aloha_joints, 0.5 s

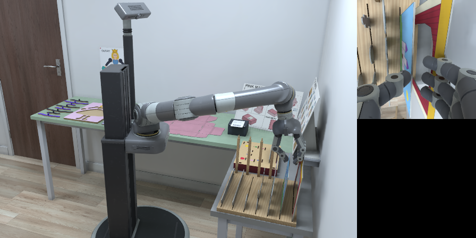R joints 57 70 90 55 -110 107 -21, 734 -339 224, 22 -5 -97, 94 -24 23, 17, tips 0 -21 176, 30 19 178, 0 19 178, -30 19 178. Torso joints 645. Base. Camera 380 -1638 858, -9 93 -35, 100 9 0
[1.001, 1.219, 1.574, 0.967, -1.928, 1.873, -0.358, 0.11, 0.000, -0.021, 0.176, 0.030, 0.019, 0.178, 0.000, 0.019, 0.178, -0.030, 0.019, 0.178, 0.645, 0.000, 0.000, 0.000]

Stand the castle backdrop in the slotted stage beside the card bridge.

[1.018, 1.230, 1.577, 1.001, -1.929, 1.847, -0.333, 0.06, 0.000, -0.017, 0.176, 0.030, 0.014, 0.178, 0.000, 0.014, 0.178, -0.030, 0.014, 0.178, 0.645, 0.000, 0.000, 0.000]
